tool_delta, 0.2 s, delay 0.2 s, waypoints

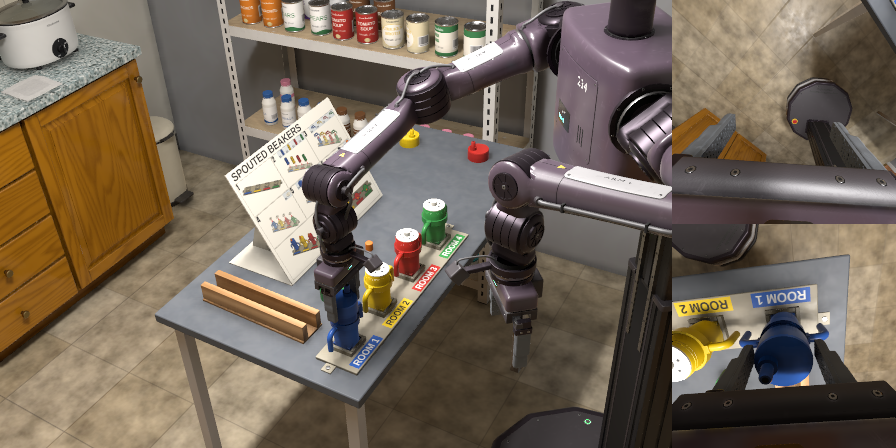R -69 1064 1218, 0 100 0, -56 0 -83, 69. L 201 884 922, 0 100 0, -12 0 99, 110. Base. Camera 1183, -5 58 82, 100 8 0

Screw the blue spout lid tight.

R500500500500500399500 L500501500500500500500 B500500500
